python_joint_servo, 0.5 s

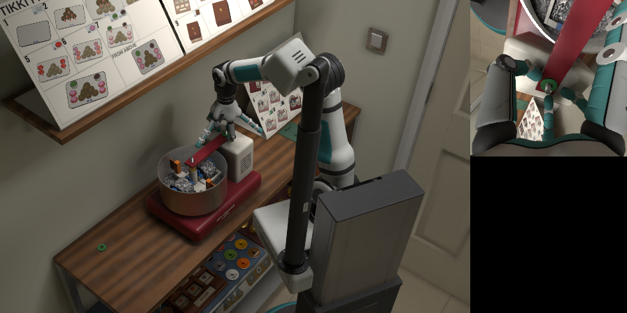R joints -21 11 110 0 59 22, 501 171 1083, 0 1 -100, 100 -2 0, 43, tips 0 -29 133, 113 -36 129, 17 24 132, -17 24 133, -113 -37 129. Torso joints 701. Base. Camera -832 675 2286, 68 -28 -68, -37 -93 0
arm.servo_j([-0.364, 0.185, 1.922, 0.009, 1.029, 0.382])
arm.gripper.move(0.043)
arm.move_thumb(0.000, -0.029, 0.133)
arm.move_index(0.113, -0.036, 0.129)
arm.move_middle(0.017, 0.024, 0.132)
arm.move_ring(-0.017, 0.024, 0.133)
arm.move_little(-0.113, -0.037, 0.129)
torso.move(0.701)
base.move(0.000, 0.000, 0.000)

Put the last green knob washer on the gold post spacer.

arm.servo_j([-0.368, 0.134, 1.865, 0.008, 1.137, 0.387])
arm.gripper.move(0.042)
arm.move_index(0.113, -0.036, 0.130)
